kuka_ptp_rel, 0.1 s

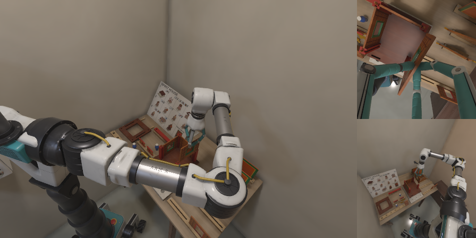R joints 76 95 -73 109 -87 91 -40, 363 -466 327, 2 3 -100, -58 -81 -3, 1, tips 0 -10 199, 5 3 199, -4 3 199. Torso joints 509. Base. Camera -206 -522 1037, 70 16 -69, 29 -96 7

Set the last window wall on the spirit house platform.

PTP_REL {A1 -0.07, A2 -0.05, A3 0.03, A4 -0.02, A5 -0.01, A6 -0.12, A7 -0.13}
GRIP(0.0)
